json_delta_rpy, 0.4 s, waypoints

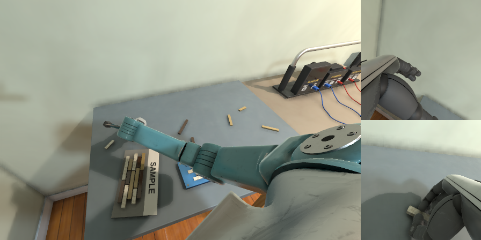R 616 -214 860, 34 20 -92, 46 -89 -2, 1, tips 18 34 105, 19 57 108, 6 44 71. L 461 95 1454, 22 -83 -50, -94 -32 11, 96, tips 15 12 123, 21 -106 124, 4 -106 125. Base. Head -41 44. Camera 110 -53 1429, 54 -47 -70, -65 -76 0

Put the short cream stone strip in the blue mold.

{"right": {"position": {"x": -27.2, "y": -16.6, "z": 26.5}, "rotation": {"roll": 0.6, "pitch": 0.6, "yaw": 2.8}, "grip": 0.00, "thumb": {"thumb_x": -0.3, "thumb_y": 6.1, "thumb_z": -1.4}, "index": {"index_x": 1.0, "index_y": -6.1, "index_z": -2.9}, "middle": {"middle_x": 0.0, "middle_y": 0.0, "middle_z": -4.1}}, "left": {"position": {"x": 0.0, "y": 0.1, "z": -0.3}}, "base": {"forward": -0.2, "left": 0.0, "turn_left": 0.0}, "head": {"pan": 0.1, "tilt": 0.0}}
